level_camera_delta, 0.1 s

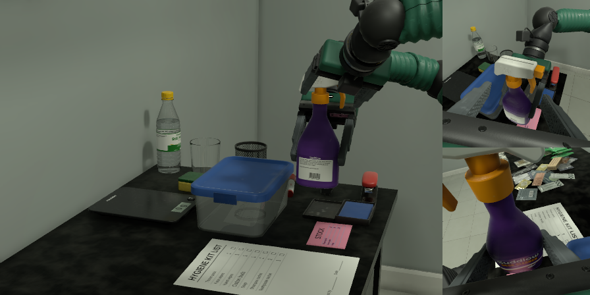R 185 361 1234, -27 62 -74, -94 0 34, 80. L 198 228 1179, -13 54 83, 97 25 -1, 87. Base. Camera 545, 0 27 96, 100 0 0

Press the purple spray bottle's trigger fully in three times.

R500499500500500500490 L496523531501498501500 B500500500
